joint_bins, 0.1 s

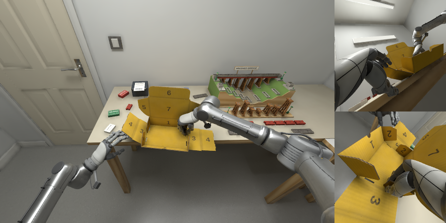R joints 47 41 -53 97 71 -61 -24, 648 -116 869, 5 -8 -100, 24 97 -7, 0, tips 17 41 134, 23 54 135, 6 54 135, -11 54 131. L joints -3 30 -4 102 137 -36 -101, 566 208 887, 66 -64 -39, -28 27 -92, 76, tips 11 -5 134, 25 -98 136, 7 -96 135, -12 -102 131. Torso joints 773. Base. Camera 136 -1 1480, 75 -2 -66, -2 -100 0

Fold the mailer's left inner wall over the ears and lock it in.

128 128 128 128 128 128 128 0 128 128 128 128 128 128 128 128 128 128 128 128 127 128 127 133 126 135 129 208 128 128 128 128 127 128 128 126 128 128 128 128 128 128 128 128
